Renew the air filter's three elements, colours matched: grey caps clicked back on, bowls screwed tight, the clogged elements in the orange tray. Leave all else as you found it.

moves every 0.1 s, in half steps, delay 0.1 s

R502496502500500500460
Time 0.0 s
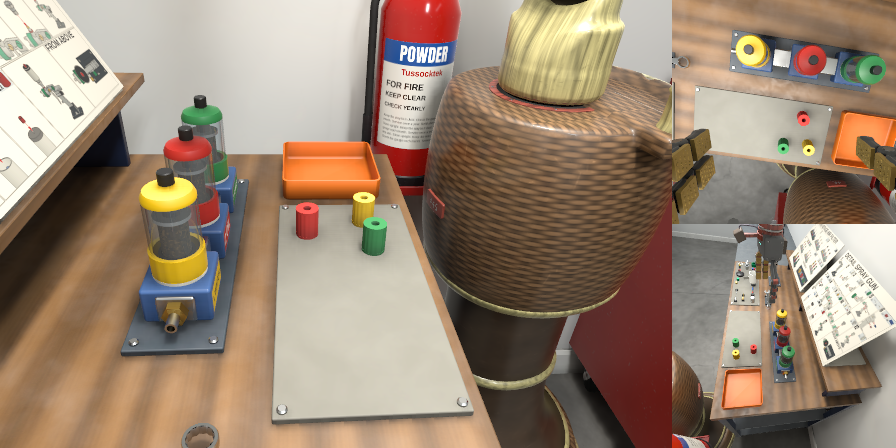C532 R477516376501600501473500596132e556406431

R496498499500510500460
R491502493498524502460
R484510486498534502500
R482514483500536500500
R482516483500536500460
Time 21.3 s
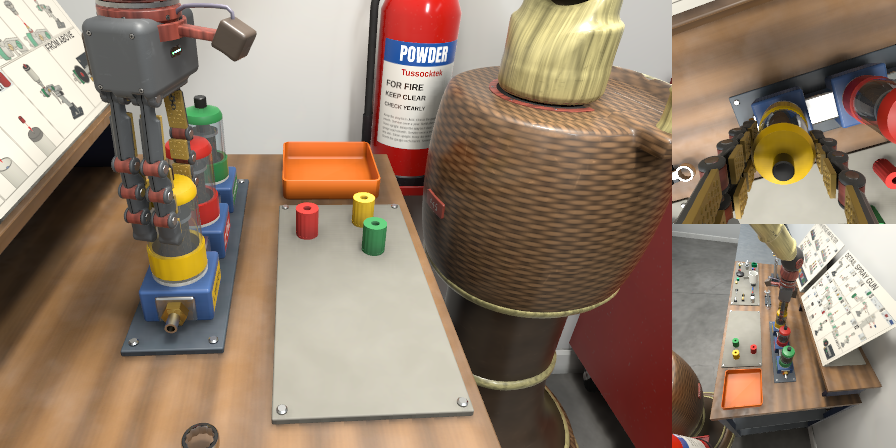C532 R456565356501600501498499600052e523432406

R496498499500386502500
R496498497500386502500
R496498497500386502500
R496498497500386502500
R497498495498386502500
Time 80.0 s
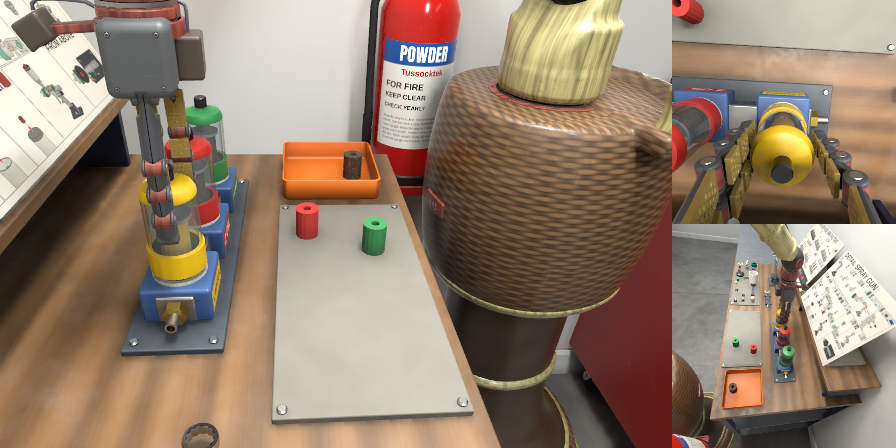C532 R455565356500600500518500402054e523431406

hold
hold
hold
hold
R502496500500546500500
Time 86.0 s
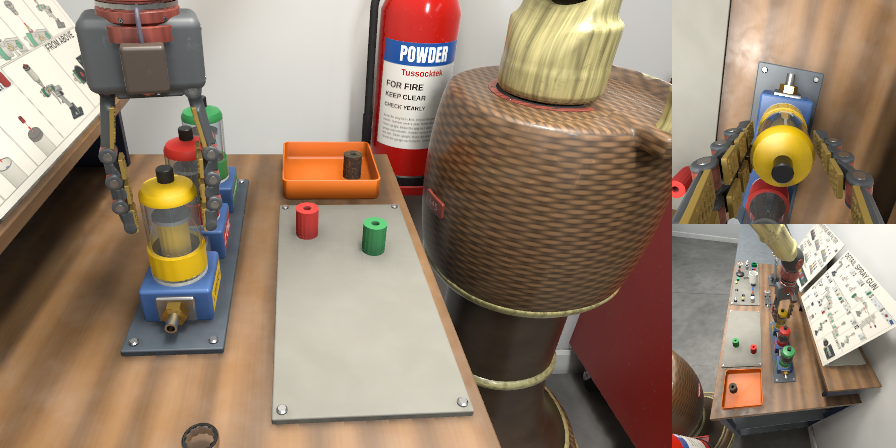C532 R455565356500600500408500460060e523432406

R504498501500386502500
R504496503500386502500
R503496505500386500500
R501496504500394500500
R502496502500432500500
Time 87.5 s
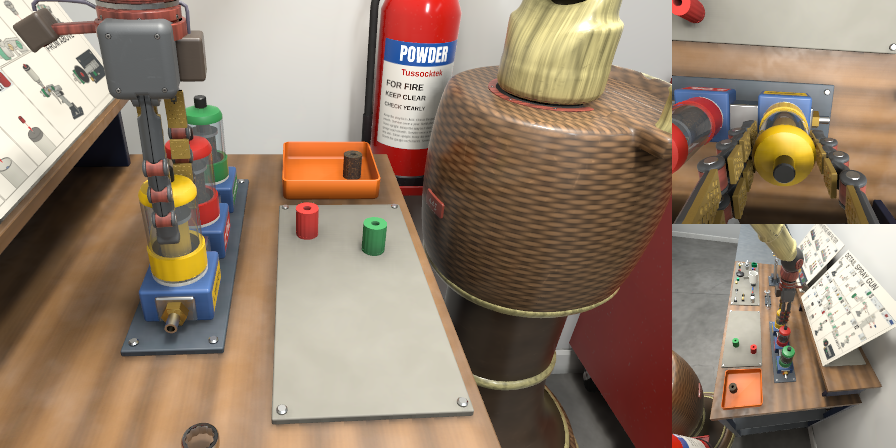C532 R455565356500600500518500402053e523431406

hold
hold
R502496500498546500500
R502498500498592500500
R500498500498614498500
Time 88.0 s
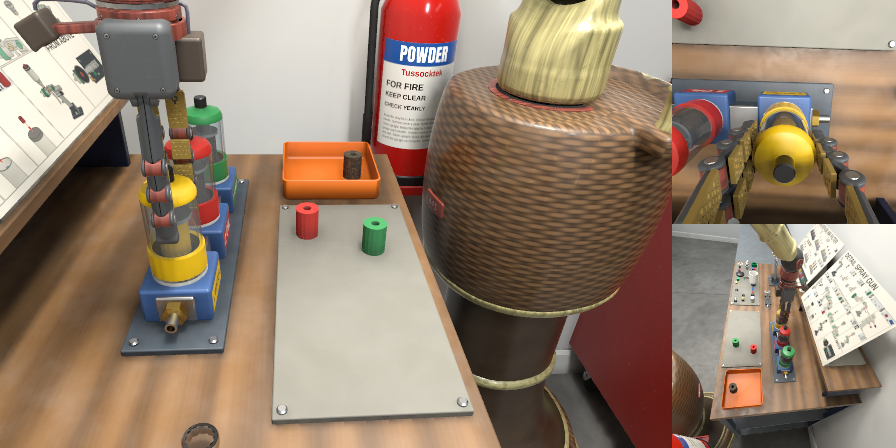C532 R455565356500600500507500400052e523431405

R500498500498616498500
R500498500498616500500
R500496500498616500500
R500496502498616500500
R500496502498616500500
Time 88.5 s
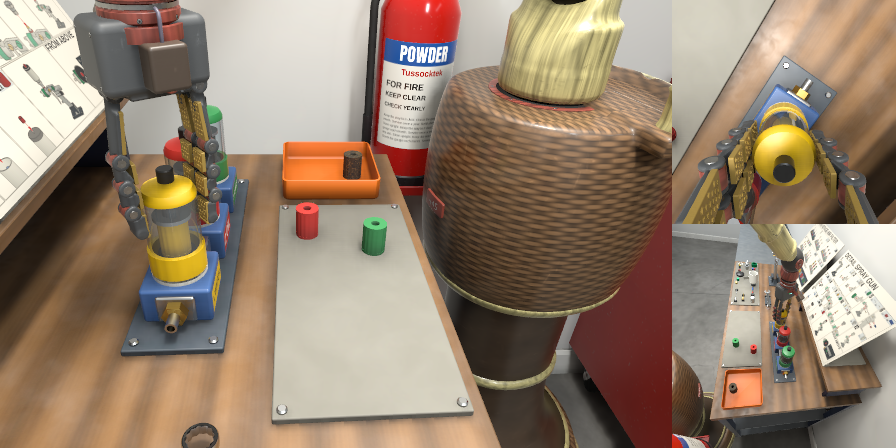C532 R455565356500600500418500443052e523431405

R500496502498614500500
R500496502498614500500
R500496502498616500500
R500496502498616500500
R500496502498616500500
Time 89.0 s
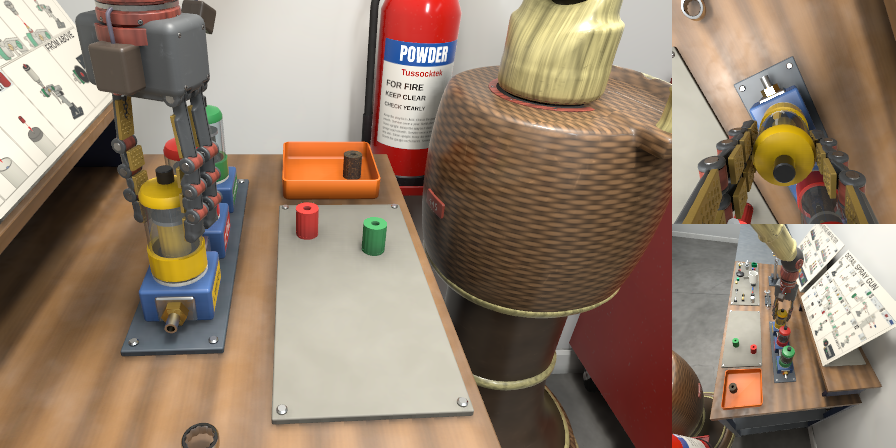C532 R456565356500600501409500541052e523432405

R500496502498616500500
R500496502498616500500
R500496502498616502500
R501496504498614502500
R501496504498614502500
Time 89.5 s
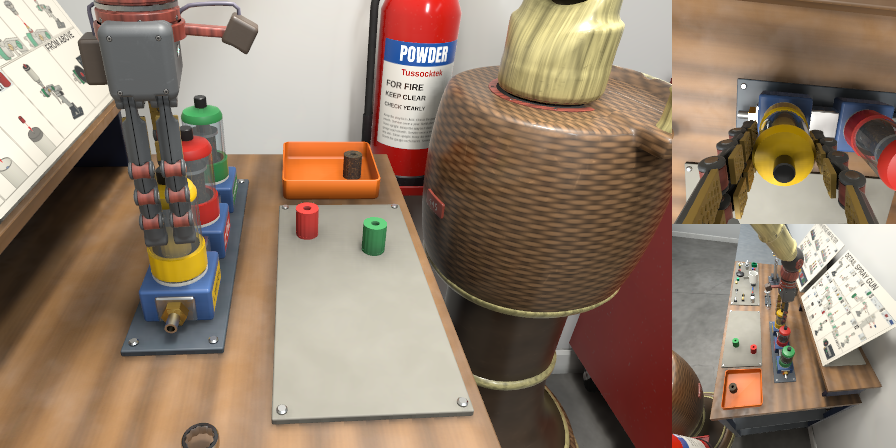C532 R456565356501600501489499599052e523432405

R501496504498614500500
R502496502498614502500
R502496502498614502500
R502496502498614502500
R502496502498614502500
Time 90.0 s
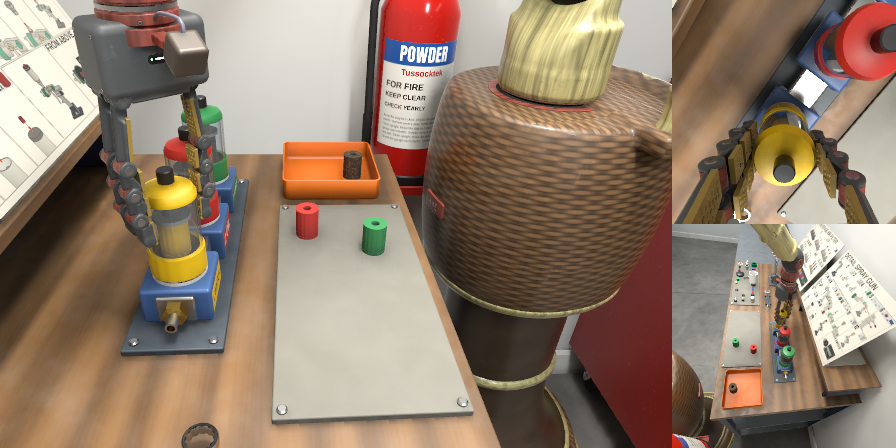C532 R456565356501600501580499560052e523432405

R502496502498614502500
R502496502498614502500
R502496502500606500510
R502496502500568500508
R502496502500526500500
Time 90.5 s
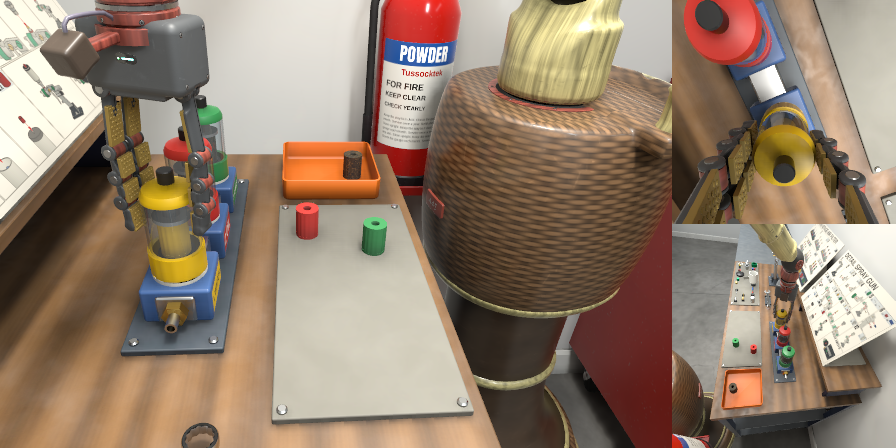C532 R455565356501600500593499464052e523432406

Re491498491
hold
hold
R502498502500492500500
R504498503500454500500
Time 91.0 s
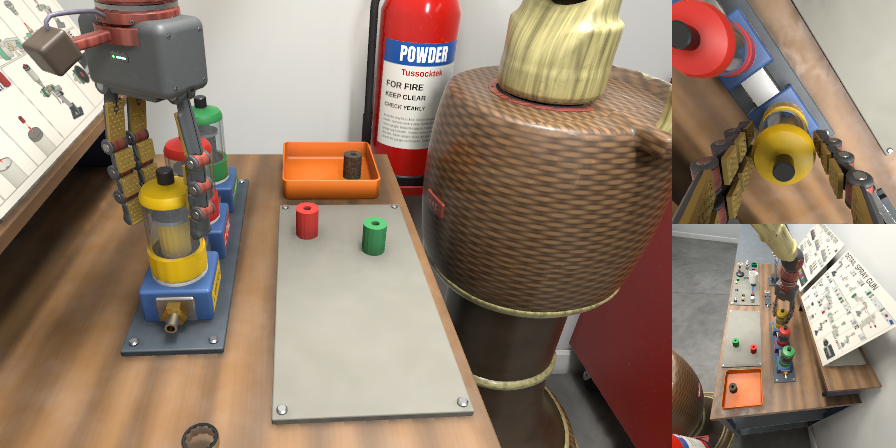C532 R455565356500600500589500454061e523431405

R504496503500414502500
R501496504500392502500
R501496504500386500500
R499496504500386500500
R500496502500386500500
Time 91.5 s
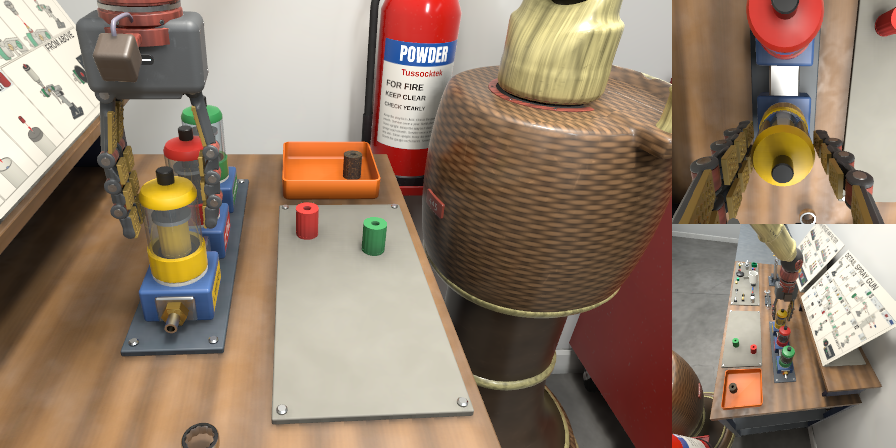C532 R456565356500600500597500524061e523431405

R501496504500386502500
R501496504500386502500
R501496504500386500500
R500496502500386500500
R500496502500386500500
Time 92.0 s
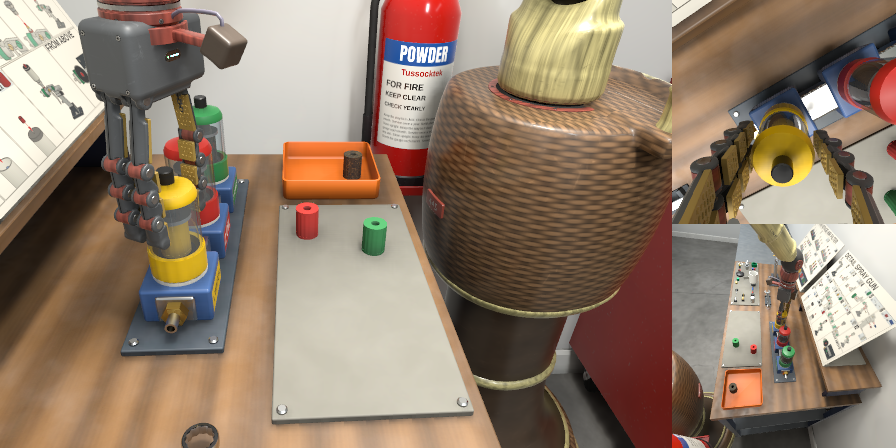C532 R456565356500600500529500596061e523431406

R502496502500386502500
R502496502500386502500
R502496502502386502500
R500496502502386502500
R502498502500386500500
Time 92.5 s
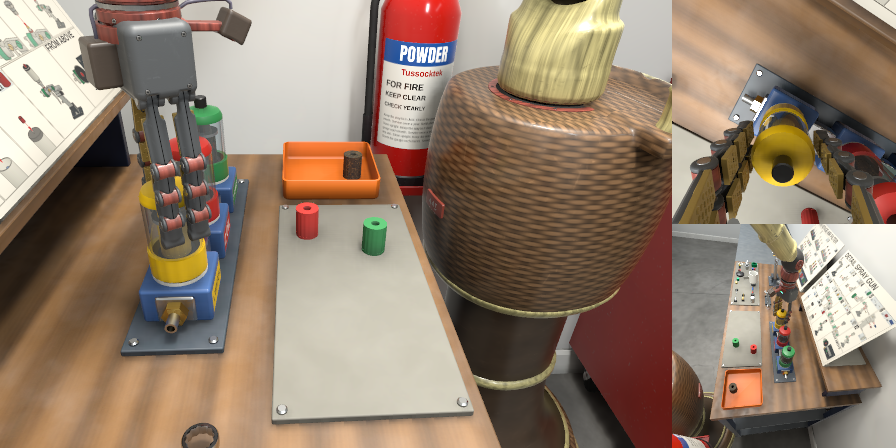C532 R455565356500600500432500574061e523431406

R502498502500386500500
R502496502500386500500
R502496500500386502500
R502496500500388502500
R502496502500388502500
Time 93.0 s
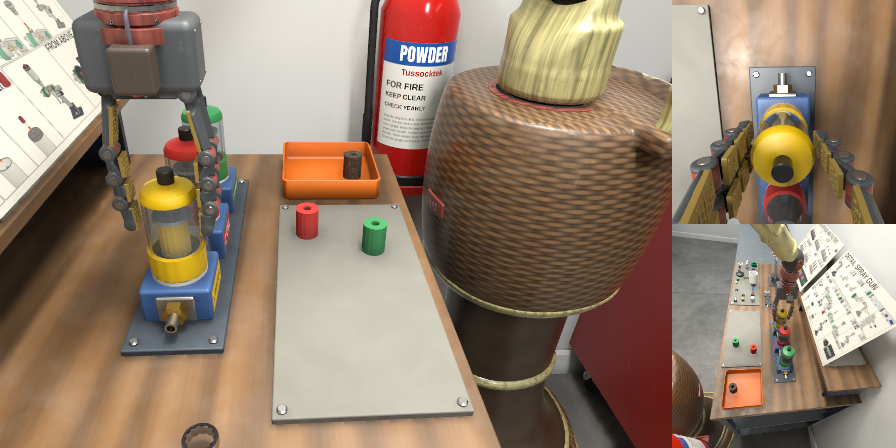C532 R455565356500600500402500479061e523431405

R502496502500386500500
R502496502500386500500
R502496502500386502500
R502496502500386502500
R504496503500394500500
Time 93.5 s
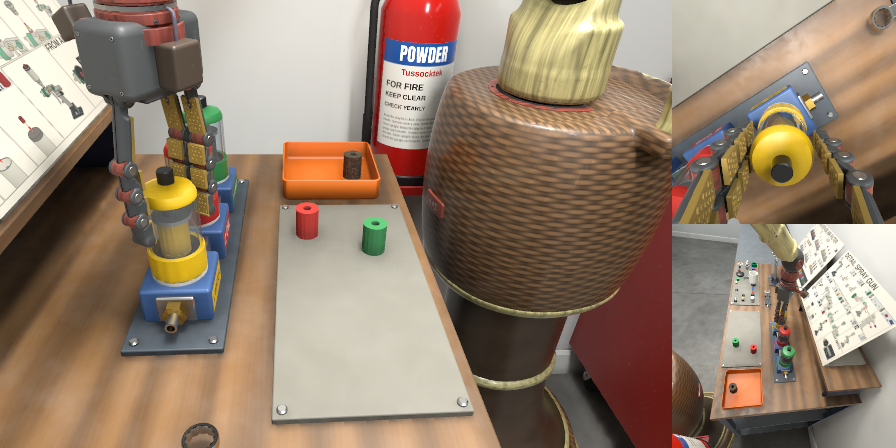C532 R455565355500600500467500406061e523431405

R504496503500432500500
R502496502500474500500
hold
R502496502500500500481
hold
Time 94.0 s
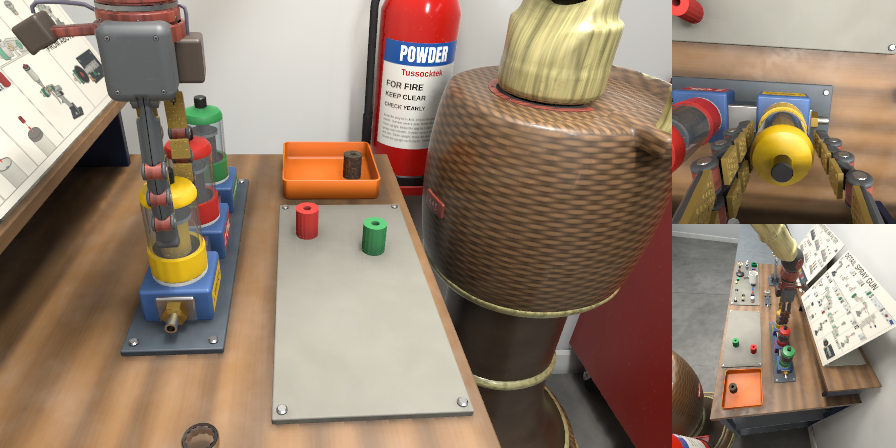C532 R455565355500600500518500402061e523432405

hold
hold
hold
hold
hold
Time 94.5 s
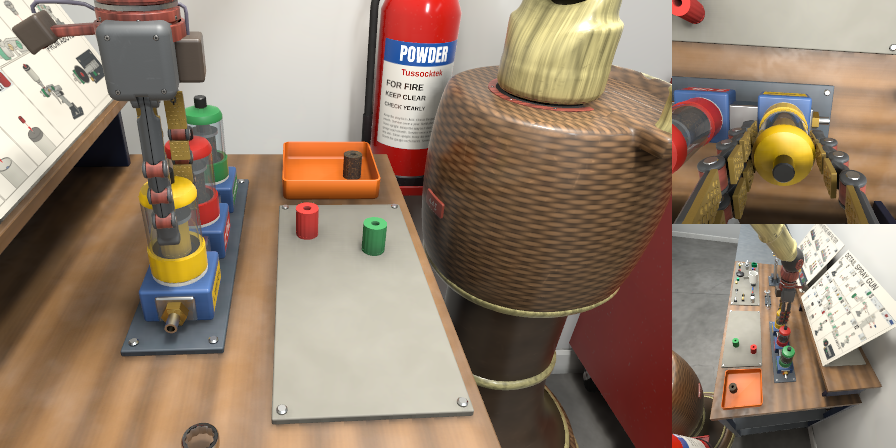C532 R455565356500600500518500402053e523432405

hold
hold
hold
R502498502500546500500
R500498502498590500500
R500498502498610500500
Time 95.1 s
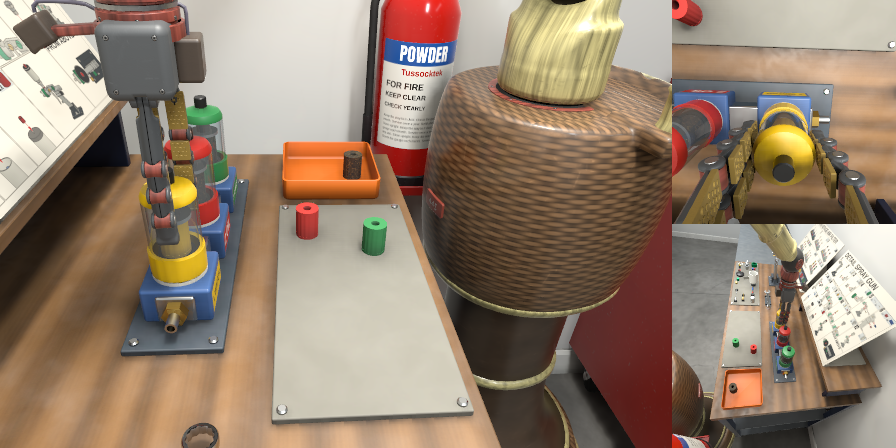C532 R455565356500600500507500400052e523432405

R500498502498610500500
R500498502498610500500
R500498502498610500500
R500498502498610500500
R500498502498610500500
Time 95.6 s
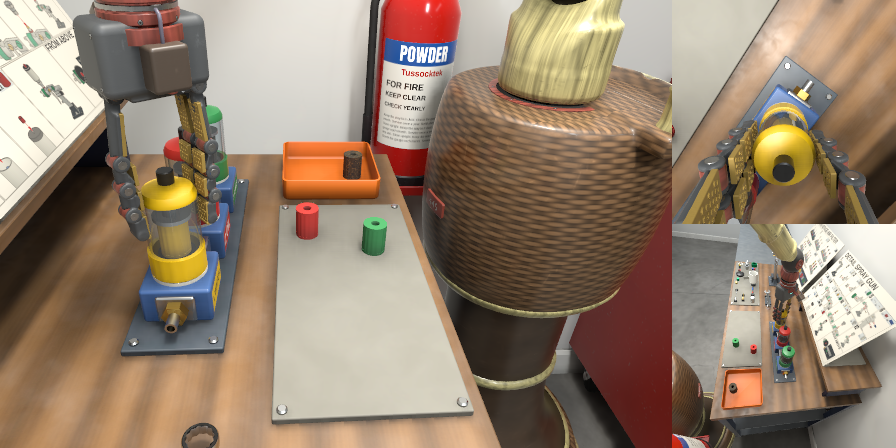C532 R455565356500600500420500440052e523432405

R500498502498610500500
R500498502498610500500
R500498502498610500500
R500498502498610500500
R500498502498610500500
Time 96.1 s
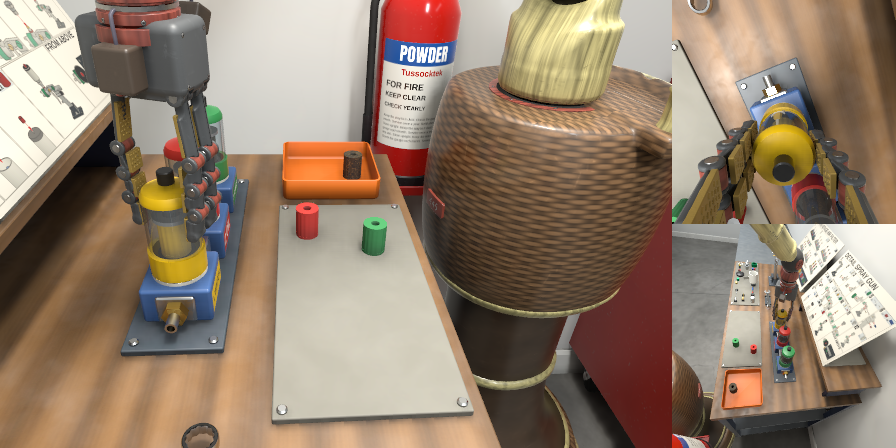C532 R455565356500600500406500534052e523432405

R502498502498610500500
R502498502498612500500
R502498502498612500500
R502498502498610500500
R502498502498610500500
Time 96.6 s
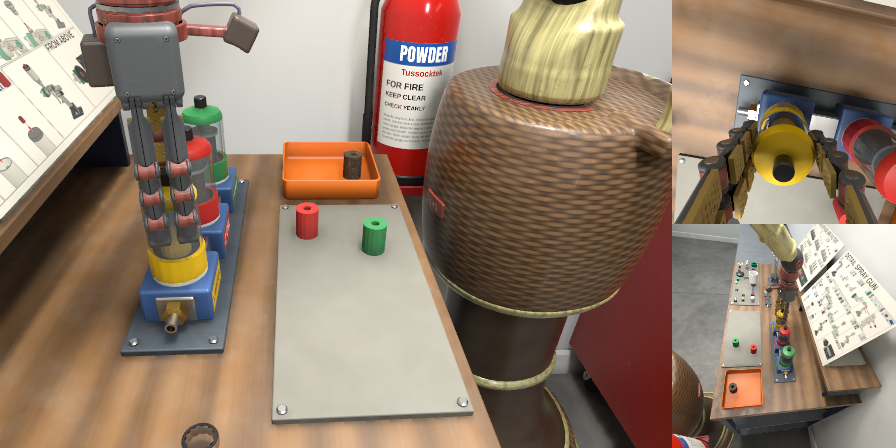C532 R456565356500600501479499598052e523432405

R502498502498610500500
R502498502498610500500
R502498502498610500500
R502498502498606502500
R502498502498592502500
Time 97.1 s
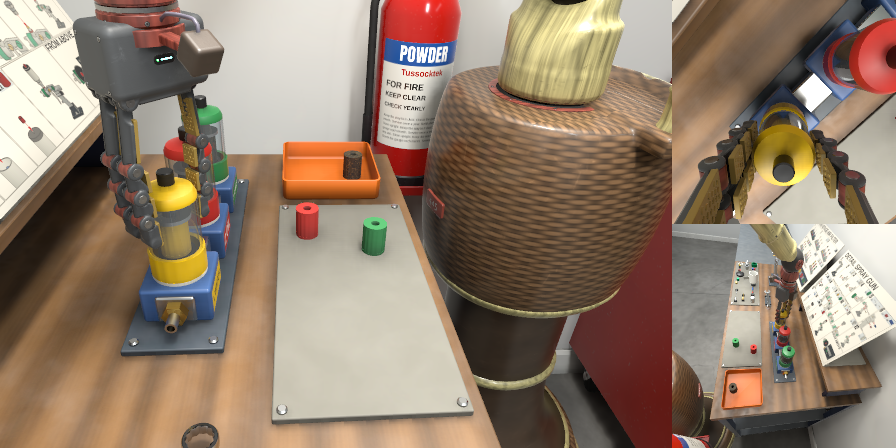C532 R456565356501600501570499571052e523432405

R502496502498576502500
R502496502498562502500
R502496502500552502500
R502496502500532500500
R501496504500514500500
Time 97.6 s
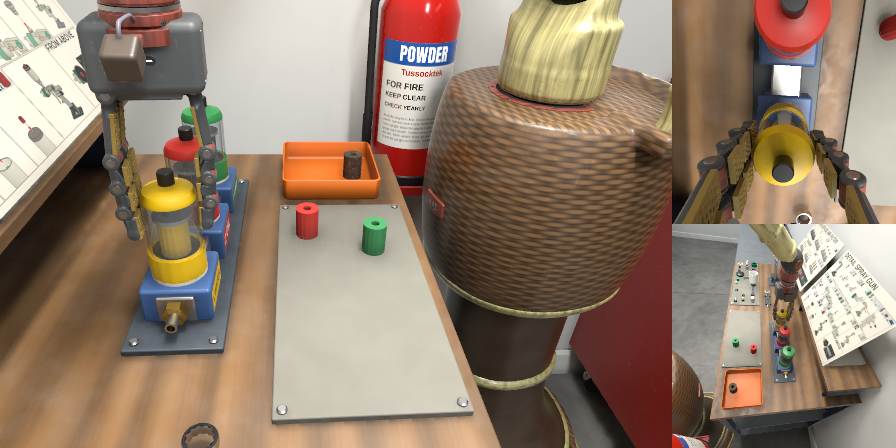C532 R456565356500600500599500514053e523432406

Re485502490
hold
hold
R501496504500502500515
hold
